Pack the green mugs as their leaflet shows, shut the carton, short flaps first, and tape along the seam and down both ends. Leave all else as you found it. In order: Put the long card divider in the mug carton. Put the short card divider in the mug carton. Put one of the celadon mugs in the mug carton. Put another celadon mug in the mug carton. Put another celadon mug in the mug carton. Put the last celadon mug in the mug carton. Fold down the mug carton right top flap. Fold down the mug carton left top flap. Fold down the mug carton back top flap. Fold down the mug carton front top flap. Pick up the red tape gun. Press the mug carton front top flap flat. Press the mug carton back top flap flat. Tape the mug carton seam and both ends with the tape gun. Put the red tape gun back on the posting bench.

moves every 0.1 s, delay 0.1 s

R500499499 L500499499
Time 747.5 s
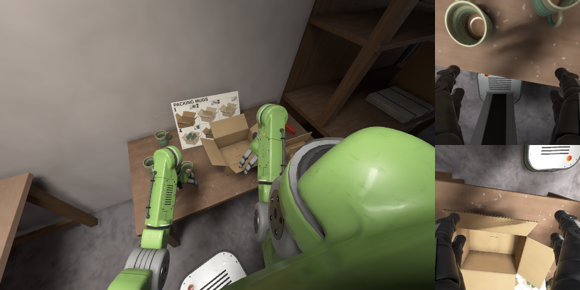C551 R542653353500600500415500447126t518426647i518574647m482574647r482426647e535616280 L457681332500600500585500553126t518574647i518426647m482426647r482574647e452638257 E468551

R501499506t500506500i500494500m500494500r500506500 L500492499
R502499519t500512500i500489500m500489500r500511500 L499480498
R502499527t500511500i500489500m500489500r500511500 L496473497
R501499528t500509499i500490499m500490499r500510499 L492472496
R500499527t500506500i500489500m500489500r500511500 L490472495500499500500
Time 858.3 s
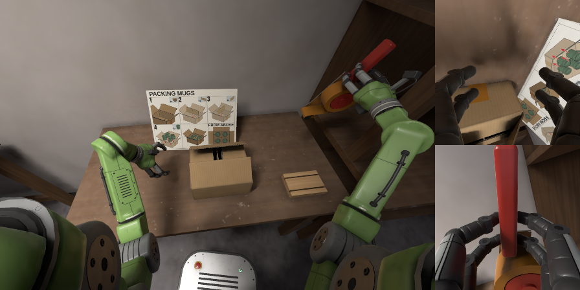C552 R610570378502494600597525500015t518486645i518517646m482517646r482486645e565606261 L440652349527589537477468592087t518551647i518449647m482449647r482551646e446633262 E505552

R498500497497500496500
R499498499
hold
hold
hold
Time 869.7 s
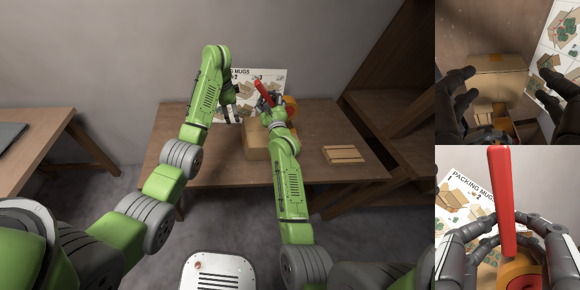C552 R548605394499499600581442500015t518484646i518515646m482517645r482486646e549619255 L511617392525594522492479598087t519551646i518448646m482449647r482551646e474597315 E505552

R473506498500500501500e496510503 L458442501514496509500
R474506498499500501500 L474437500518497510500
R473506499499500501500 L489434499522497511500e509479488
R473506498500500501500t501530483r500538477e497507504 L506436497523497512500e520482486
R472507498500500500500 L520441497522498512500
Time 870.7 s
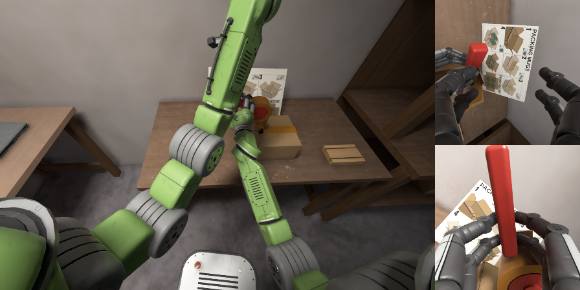C552 R519608393499498600575434500015t518484646i518515646m482518645r482487646e543625258 L517568392498578562497438578087t519551646i518448646m482449647r482551646e487576308 E505552

R471507499500500500500 L554512494490500499500
R472508498499499500500 L552517494489501499500
R473509498499499500500 L549523495489501499500
R474510499500500499500 L542533496490500499500
R475511499500500498500 L535543497491500498500
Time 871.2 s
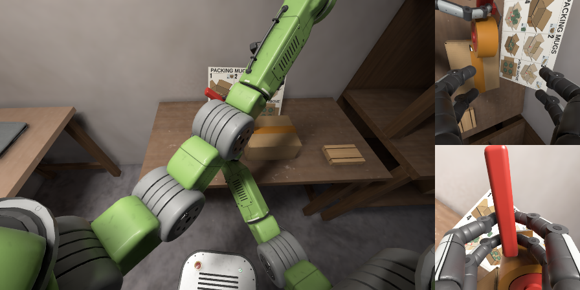C552 R504610392498498600571430500015t518484646i518515646m482518645r482487646e539628261 L545578389497589546497454589087t519551646i518448646m482449647r482551646e501562310 E505552

R475516499500500494500t501531483i499461475m499456471r499536478 L522553499492501498500
R474521499500500489500 L512559501494501498500
R473525499500500484500 L504563502495500498500
R475525500500500480500i499460474m499460473r499541474 L500563502495500499500
R476523499501500478500i499460474m499463474r499543473 L498562501495500499500
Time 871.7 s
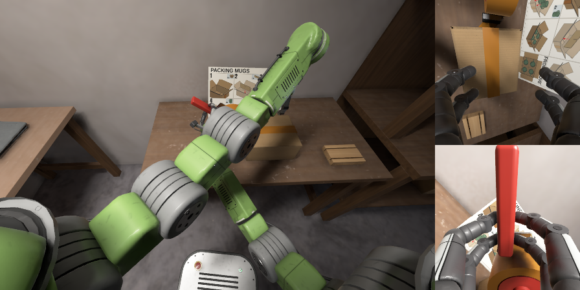C552 R491620391498498600553415499015t519484646i518515646m482513644r482482647e534630263 L554607388498594534496466594087t519551646i518448646m482449647r482551646e506568311 E505552

R478525497501500477500 L498560500495500499500
R480530497501499476500 L498554499495500499500
R483533498501500477500 L498545499
R489522498500500485500 L498535499499500499500
R496507499 L498529499499500499500
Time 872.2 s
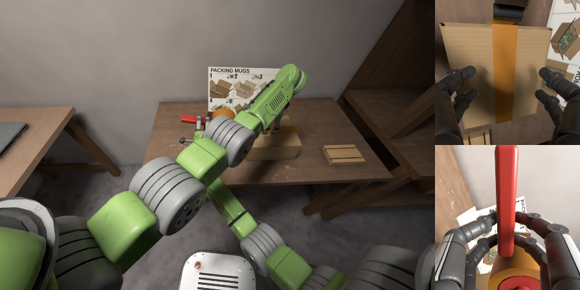C552 R481636391497497600517401498015t519484646i518515645m482514644r482483647e529632266 L554635389498596526496474596087t519551646i518449646m482449647r482551646e505575313 E505552

L498523498
Rt499531482i499460475m499463475 L498520497e498500500
R500498499500500498500e500498501 L498513497e498500500
Re499496502 L498506497
hold
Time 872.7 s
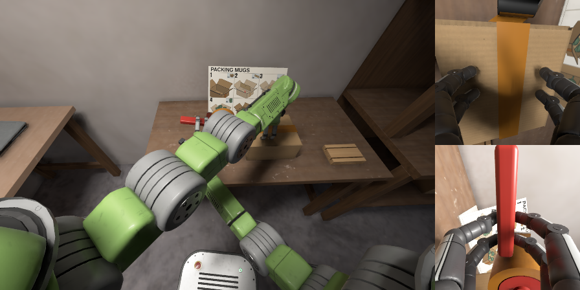C552 R481635391497498600514401498015t519484646i518515645m482514644r482483647e529632267 L554643389499597526496474597085t519551646i518450646m482450646r482551646e505573314 E505552

Rr500544472
R501499499500500498500 Le500492500
R504501498496499496500e504497497 L498505499501500500500i500498501m500497501
R508503497492498493500e507490496 Li500498501
R509502499494498492500 Le500503499
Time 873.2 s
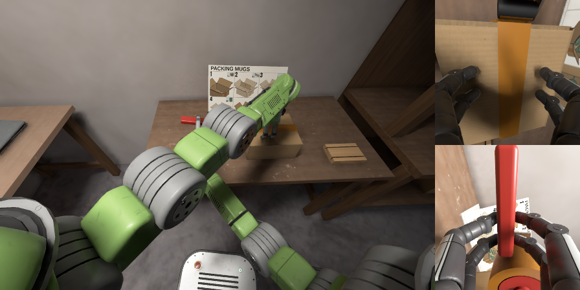C552 R482635391496502600511401502015t519484646i518515645m482514644r482483647e530631266 L554642389500597525496475597085t519551646i518450646m482450647r482551646e505569315 E505552

R507509499497499491500 Lm500497500
R507511500500500492500m500464476 Li500497501
R507511500 Lm500496500
R506511500
R506511500500501498500 Li500496500
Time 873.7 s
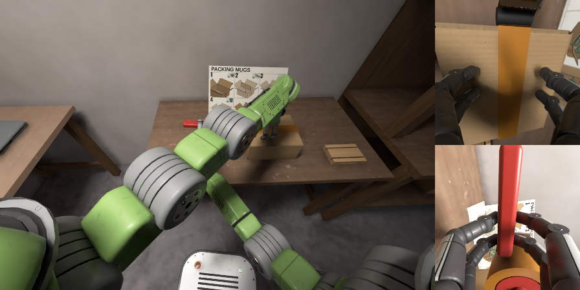C552 R484640391494506600504400506015t519485646i518516646m482513644r482482647e532630265 L554642389500597525495475597085t519551646i518450647m482449647r482551646e506569315 E505552

R507511499500501499500
R507510499500501499500
R507510500500500500500m500465477
R507509500500500500500 Li500496500
Li500495500m500498499
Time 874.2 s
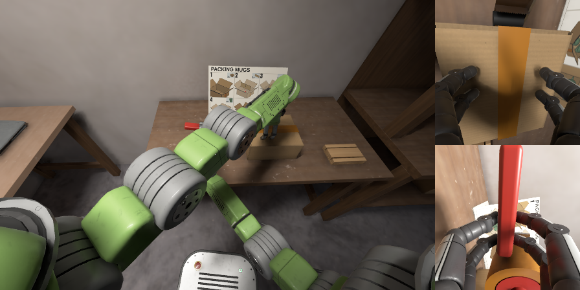C552 R485645391494506600508401506015t519485646i518516646m482513644r482482647e532632265 L554642389500597525495475597085t519551646i518450647m482449647r482551646e505569315 E505552

R505502500
hold
Lm500499500
L499503499m500501500
L500490500501501501500i500494500e500515500
R504499499500500498500m500465478r500545471 L500474501m500502500e498524498
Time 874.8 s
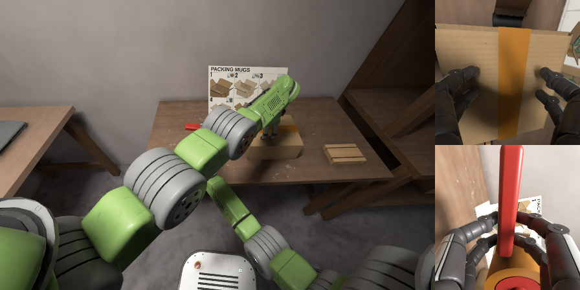C552 R485646391495506600509401507015t519485646i518516646m482513644r482482647e532632265 L554642389499597525496475597087t519551646i518449647m482448646r482551646e505569314 E505552

R503491499500500504500 L499456499502501500500i500500499
R505484498500500510500e503495499 L495447496503500500500i500503500e498512499
R507478498500500514500 L492440494505500500500i500504500
R509477498500500515500r500545470 L490436494507500501500
R512476499500500515500 L488436494507500501500
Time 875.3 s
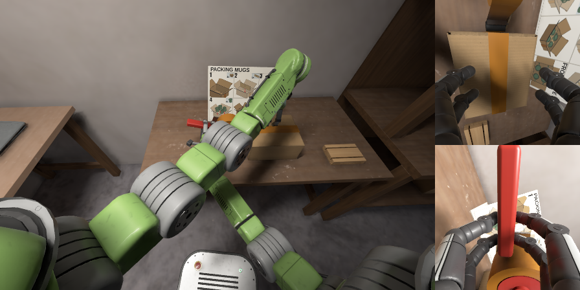C552 R488640390494506600527404507015t519485646i518516646m482513645r482482647e533631263 L552618389500595531497469595087t519551646i518448647m482449646r482551646e504579313 E505552

R515476500499500515500 L486436495507500501500
R518476500499500515500 L480439496509499501500
R520477500500500515500e505498498 L472443498511499501500e492489495
R521478500500500516500 L464451499512500502500
R521480500500501515500 L457458500514500502500
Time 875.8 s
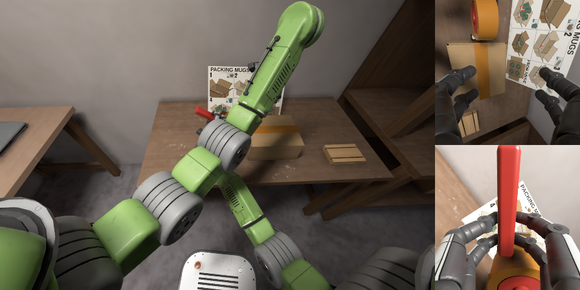C552 R497629391492505600554416509015t519485646i518516646m482514645r482483647e537631260 L542587388499588547497453588086t519551646i518449647m482449646r482551646e502576311 E505552

R517485499500501511500 L452465501515499501500
R513489499500500507500 L450468500515499501500
R511491500500500506500 L449472496513500501500
R512491500501500506500 L448476492512500501500
R512491499501500505500 L449480487508501501500
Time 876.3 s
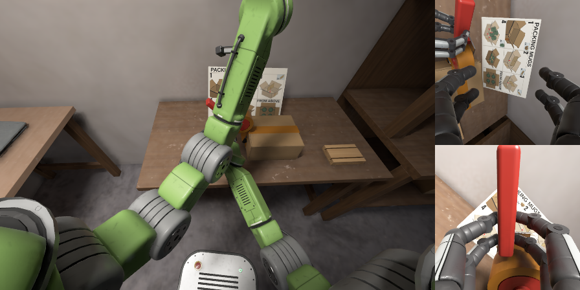C552 R506623391491504600570429509015t519485646i518516646m482514645r482483647e541629258 L517570389499573568497432573086t519551646i518449647m482449646r482551646e492584308 E505552

R511492499500501505500 L452484482505502500500
R508495499 L453487479503502500500
R502498499 L454490477502503500500
R491499498500500498500 L455491476502503500500
R481498498 L454492476502503500500
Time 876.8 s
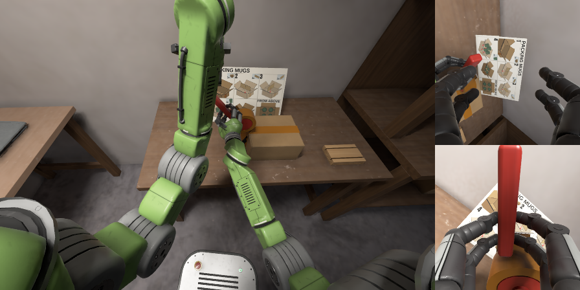C552 R509620392492503600575434508015t519485646i518516646m482513645r482482647e542629258 L493563379503567574500426567086t519551646i518449647m482449646r482551646e478590304 E505552

R475494498 L453494477502503499500
R474490498 L451497479502502499500
R476480497500500495500 L450500482501500498500
R478469497500499492500e494495506 L450503484500498497500e465505482
R480462498500499490500m500464478r500545469 L451506487500497496500
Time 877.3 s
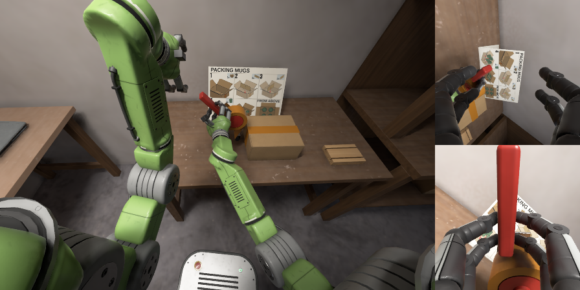C552 R497615391492504600572431508015t519485646i518516646m482514645r482483646e538628261 L468562369507564577500423564086t519551646i518449647m482449646r482551646e461594297 E505552

R482463498500500490500 L452509490501497496500
R486467498501500492500 L451511492501496497500
R489476499500500493500 L452512493500496497500
R494485499 L458511494500497497500e474510492
L466508495500498497500e479508492
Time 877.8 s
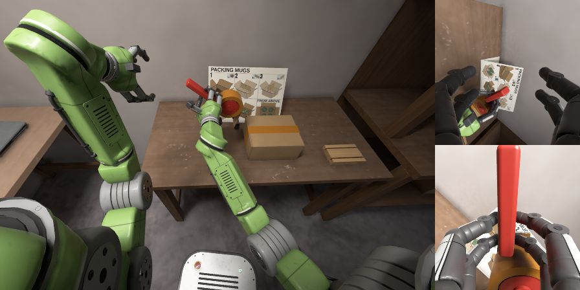C552 R489599391492505600562422509015t519485646i518516646m482514645r482483646e533623266 L442567365507562578491422562086t519551646i518449647m482449646r482551646e444600293 E505552

L481504496500498498500e488505496
Re503484496 Le496503499
L501499499
L502499498
hold
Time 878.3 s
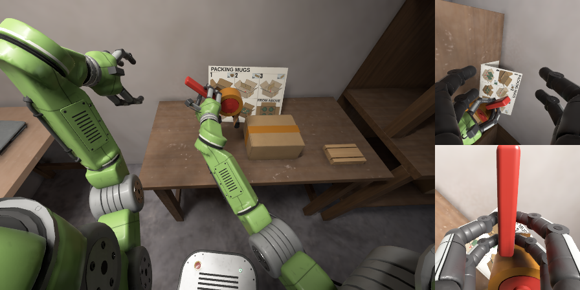C552 R489598391492505600562422509015t519485646i518516646m482514645r482483646e533617266 L435568365507562578488423562086t519551646i518449647m482449646r482551646e438602291 E505552

hold
hold
R502499498
Rm501464479r501544470 L502498498
hold
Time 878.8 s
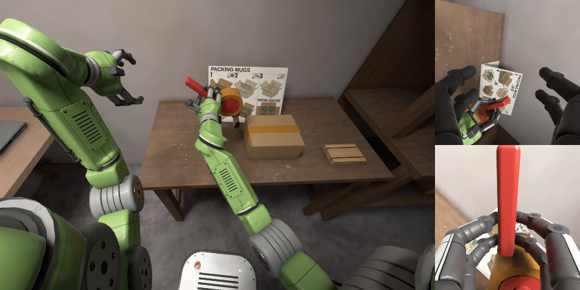C552 R489598391492505600562422509015t519485646i518516646m482514645r482483646e533617266 L435568365507562578488423562086t519551646i518449647m482449646r482551646e438602290 E505552

R502498498501500499500
Ri501460476r501545469
hold
R506500497498500494500
R516503494493499485500
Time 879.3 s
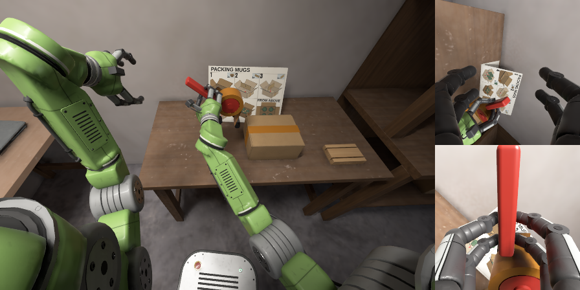C552 R490598391492505600561421509015t519485646i518516646m482514645r482483646e534618265 L435568365507562578488423562086t519551646i518449647m482449646r482551646e439602290 E505552

R525505490490499477500
R529506489488499472500e508494495
R530508489486499470500e505500500
R529509489486499469500
R528510490486498469500
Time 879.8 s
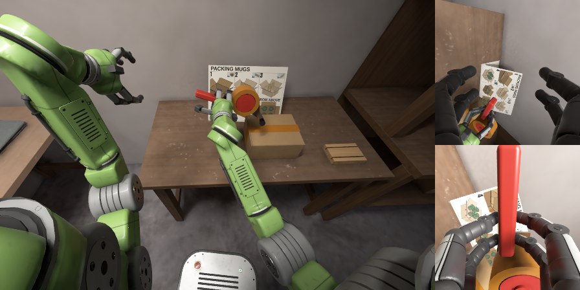C552 R503602386497528596522407528015t519485646i518516646m482514645r482483646e537614263 L435567365507562578488423562086t519551646i518449647m482449646r482551646e438601291 E505552

R526511490486498471500
R524510491487493473500
R521509492488485476500
R519508493488479479500
R518508494487477480500
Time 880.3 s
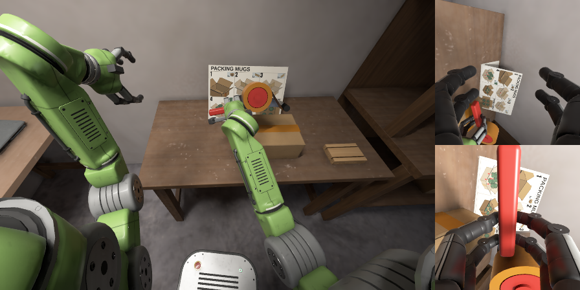C552 R515609382500549587472416547015t519485646i518516646m482515646r482483646e540610261 L435567365507562578488423562086t519551646i518449647m482449646r482551646e438601291 E505552

R517508494487477480500
R516507495488477479500t499530482i501459475m501463477r501544469
R516507495488477479500
R516508495487477480500
R516508495487477480500i501459475m501462476r501543469
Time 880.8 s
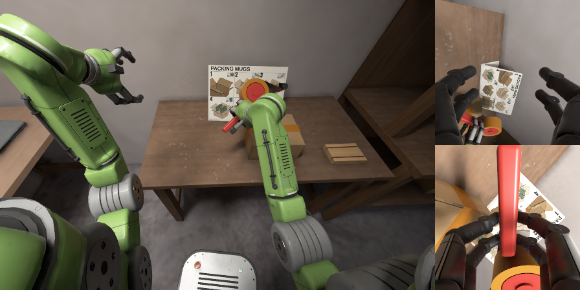C552 R523615379487570570427445542015t518485645i518516646m482515646r482484646e544606266 L435567365507562578488423562086t519551646i518449647m482449646r482551646e438601291 E505552

R515509495488477480500
R515509495488477480500
R514510495488477480500
R514510495488477480500
R514511495488477480500t500529483i501458474m501460475r501542471
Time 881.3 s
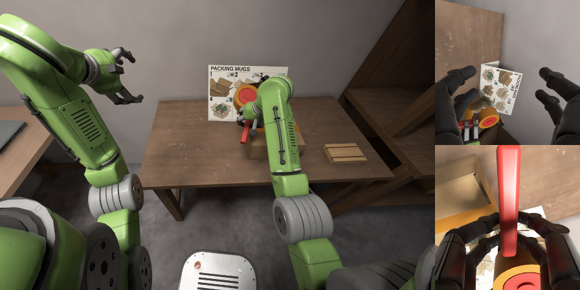C552 R531622376491589545402484513015t518486645i518517646m482516646r482485645e545599277 L435567365507562578488423562086t519551646i518449647m482449646r482551646e438600290 E505552

R513510496489478481500
R512510495489479482500
R509507496492484486500
R505502497497492493500
Ri501458474m501459473
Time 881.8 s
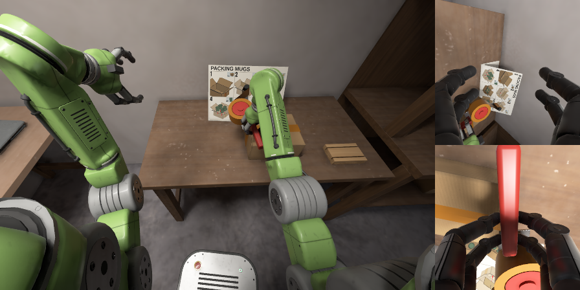C552 R537627374507596525403513477015t518486645i518517646m482517647r482486645e543594286 L435567365507562578488423562086t519551646i518449647m482449646r482551646e438600290 E505552

hold
hold
R500498499502500502500 B501498500
B502493500
B505486500
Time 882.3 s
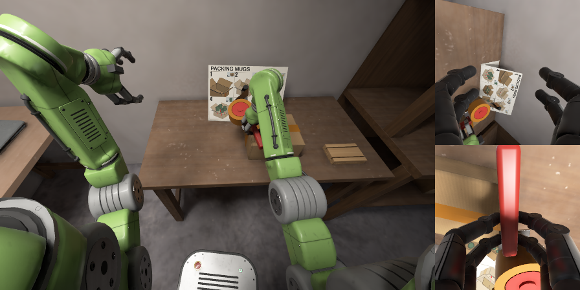C552 R538627374507596526404513477015t518486645i518517646m482517647r482486645e543594286 L435567365507562578488423562086t519551646i518449647m482449646r482551646e438600290 E505552

B508479500
B511471500
B513464500
Rt500528484i501458474m501458472r501541472 B516458500
B518452500
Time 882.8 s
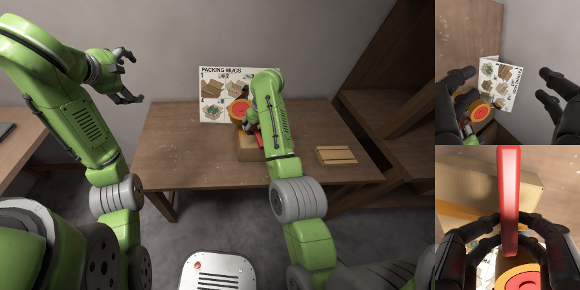C552 R538628374507596526404513477015t518486645i518517646m482517647r482486645e541594285 L436567365507562578488423562086t519551646i518449647m482449646r482551646e437600290 E505552

B520446500
B521442499
B522439499
B524435500
B525433500
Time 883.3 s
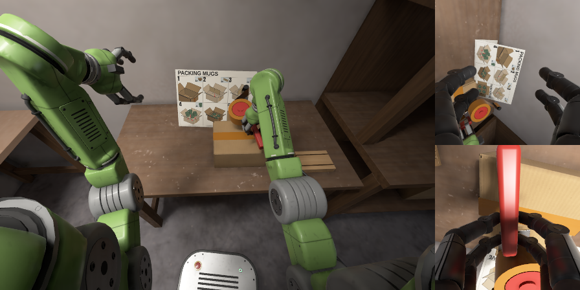C552 R538628374506596526404513477015t518486645i518517646m482517647r482486645e540594285 L435567365507562578488423562086t519551646i518449647m482449646r482551646e435600290 E505552

B525431500
B525432500
B526431500
B525433499
B524434499
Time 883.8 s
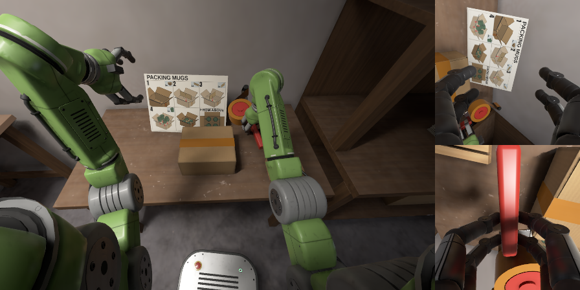C552 R537628374506596526404513477015t518486645i518517646m482517647r482486645e539594285 L435567365507562578488423562086t519551646i518449647m482449646r482551646e434600289 E505552

B523437500
B522441500
Rt500528485i501458473m501458471r501540473 B520445500
B518450500
B517456500
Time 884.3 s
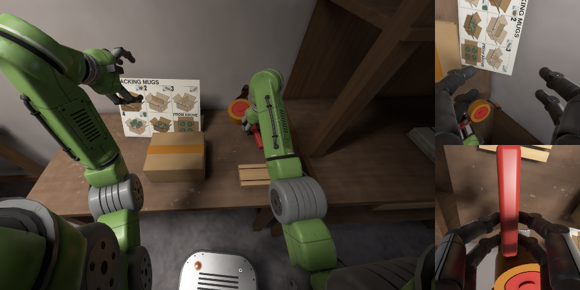C552 R537628374506596526404512477015t518486645i518517646m482517647r482486645e539594285 L435567364507562578488423562086t519551646i518449647m482449646r482551646e435600289 E505552

B514463500
B512469500
B509475500
B506482500
B503491500
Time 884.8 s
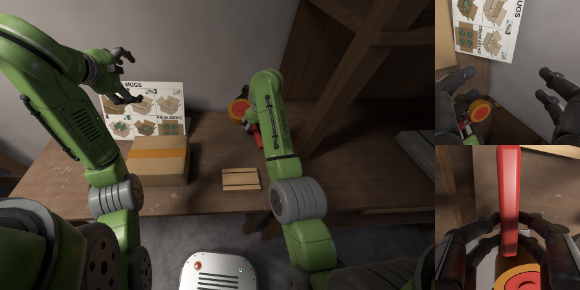C552 R537628374506596526403512477015t519486645i518517646m482517647r482486645e541594285 L435567364507562578488423562086t519551646i518449647m482449646r482551646e436600290 E505552

hold
hold
hold
hold
hold
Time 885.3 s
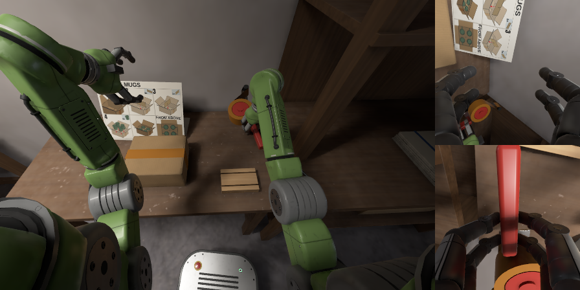C552 R538627374507596526404513477015t519486645i518517646m482517647r482486645e544594286 L435567365507562578488423562086t519551646i518449647m482449646r482551646e439600290 E505552

hold
Rt500527485i501457473m501457470r501540474
hold
hold
R499507504499500501500
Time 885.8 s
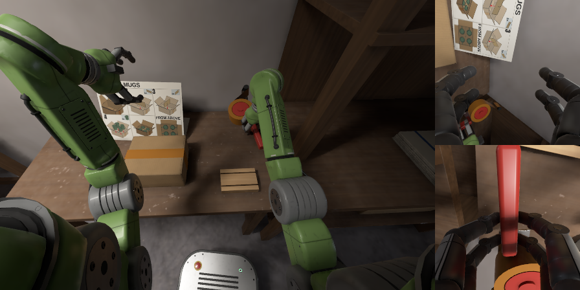C552 R537628374506596526404513477015t519486645i518517646m482517647r482485646e543594286 L435567365507562578488423562086t519551646i518449647m482449646r482551646e438600290 E505552

R498518510496500501500
R496529516492500501500
R494535520490499502500
R494540522489499502500
R494541521490499502500
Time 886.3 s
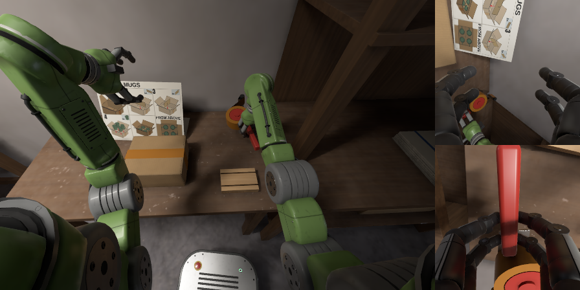C552 R535642381505599511404508475015t519486645i518517646m482516647r482485646e542593296 L435567365507562578488423562086t519551646i518449647m482449646r482551646e438600290 E505552

R496538515494500501500
R497535509498500501500
R498532504
R500528501
R500521499
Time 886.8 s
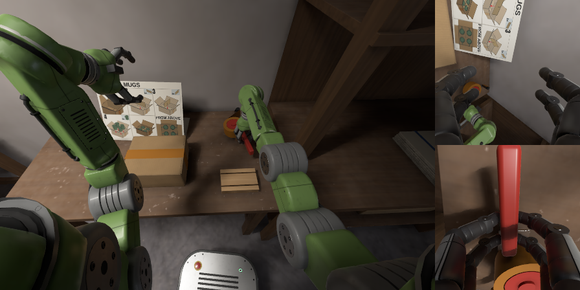C552 R533662387504600501404504474015t519486645i518517646m482516647r482485646e540592310 L435567364507562578488423562086t519551646i518449647m482449646r482551646e438600290 E505552

R500515499
R500511499
R501510499
R501506499t499527486i501457472m501458470
R500503498500500500500
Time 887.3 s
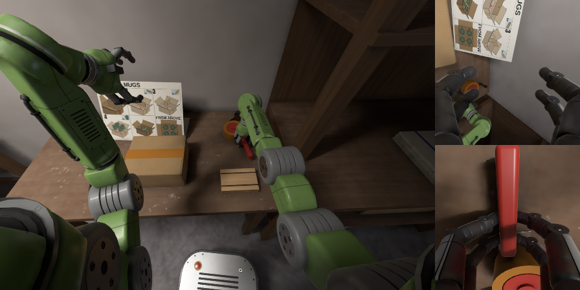C552 R534669388503600502404504474015t519485645i518516646m482515646r482485646e541597310 L435567364507562578488423562086t519551646i518449647m482449646r482551646e438600290 E505552

R500502498t500528485i501459474m501459472r501542473
hold
R500502498499500499500t500523489i501468483m501468482r501534482
Rt500508497i500488496m500488495r500513496
Rt500499500i500500501m500500501r500500501
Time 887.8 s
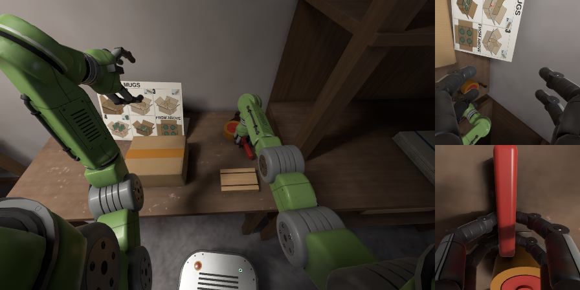C552 R534670388504600501404504474016t519484646i518516646m482515645r482484647e540596311 L435567365507562578488423562086t519551646i518449647m482449646r482551646e438601291 E505552

Rt500499500i500501500m500501500r500499500
Rt500499500i500501500m500501500r500499500
Rt500499499i500502499m500502499r500499499
Rt500495500i500506500m500505500r500495499
Rt500488500i500513500m500513501r500488499
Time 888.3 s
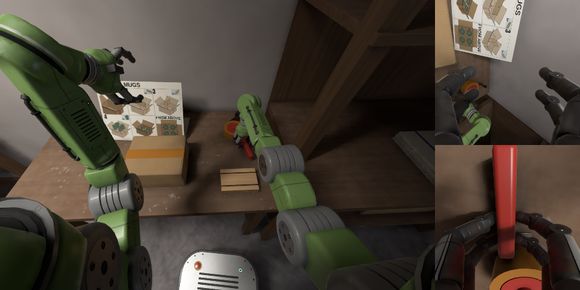C552 R533670388504600501404504474022t519481646i518518646m482518645r482480647e540596311 L435567365507562578488423562086t519551646i518449647m482449646r482551646e438600290 E505552

Rt500485500i500515500m500515501r500485499
Rt500490500i500511500r500489500
Rr500495500
hold
hold
hold
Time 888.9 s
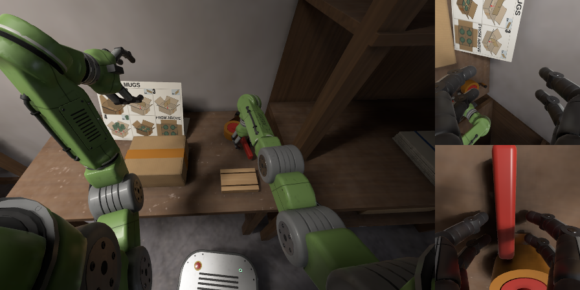C552 R533670387504600501404504474051t519466646i518534646m482533646r482466646e540596311 L435567365507562578488423562086t519551646i518449647m482449646r482551646e438600290 E505552

R501487499t500494500i500506500m500506500r500494500
R501474499t500489500i500511500m500512500r500489500e501493499
R500463497t500484500i500516500m500516500r500484500e501490497
R500458493t500486500i500514500m500515500r500485500e501487495
R499455485e501487489 Le501500501
